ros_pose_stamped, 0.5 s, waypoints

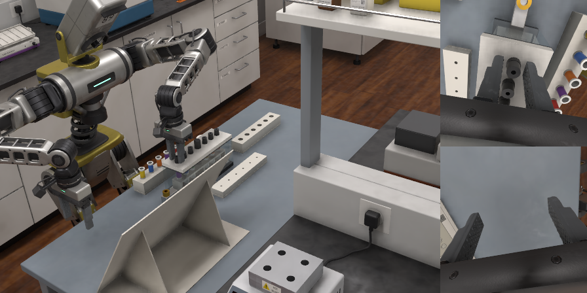R 380 -380 121, 0 0 -100, -100 0 0, 80. L 426 -18 140, 0 0 -100, -100 0 0, 26. Base. Camera 1506 -1112 1071, -55 66 -51, 79 60 -7
right_pose: {position: {x: 0.3803, y: -0.3802, z: 0.1211}, orientation: {x: 0.706, y: -0.709, z: -0.001, w: 0.002}}
right_gripper: {position: 0.0801}
left_pose: {position: {x: 0.4255, y: -0.0181, z: 0.1400}, orientation: {x: -0.705, y: 0.709, z: 0.002, w: 0.001}}
left_gripper: {position: 0.0257}
base: {forward: 0.0000, left: 0.0000, turn_left: 0.000}

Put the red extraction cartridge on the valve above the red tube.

right_pose: {position: {x: 0.3803, y: -0.3801, z: 0.1212}, orientation: {x: 0.708, y: -0.706, z: -0.001, w: 0.001}}
right_gripper: {position: 0.0807}
left_pose: {position: {x: 0.4182, y: -0.0109, z: 0.1665}, orientation: {x: -0.710, y: 0.704, z: 0.000, w: 0.000}}
base: {forward: 0.0004, left: 0.0000, turn_left: 0.000}
